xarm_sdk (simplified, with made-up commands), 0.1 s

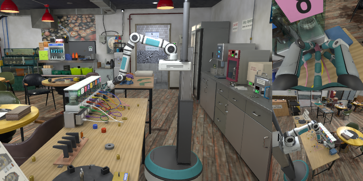R 734 -10 973, 81 -22 -55, -59 -35 -73, 20, tips 0 -24 147, 27 -4 143, 15 23 143, 0 2 137, -28 -4 141. Base. Camera 138 2084 1418, 12 -97 -21, -99 -12 -1
arm.set_servo_cartesian([734.1, -9.6, 972.8, -127.0, -24.0, -88.0])
arm.set_gripper_position(108)
arm.move_thumb(0.0, -24.3, 146.8)
arm.move_index(27.0, -4.0, 143.4)
arm.move_middle(15.0, 22.7, 142.6)
arm.move_ring(-0.3, 2.5, 137.2)
arm.move_little(-28.1, -3.9, 141.0)
base.move(0.0, 0.0, 0.0)

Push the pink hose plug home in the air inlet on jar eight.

arm.set_servo_cartesian([734.2, -2.9, 985.6, -127.1, -24.0, -87.8])
arm.set_gripper_position(172)
arm.move_thumb(0.0, -24.1, 146.8)
arm.move_index(26.9, -3.8, 143.4)
arm.move_middle(15.0, 23.3, 142.6)
arm.move_ring(-12.8, 17.6, 147.7)
arm.move_little(-28.6, -3.9, 141.0)
base.move(0.2, 0.0, 0.0)
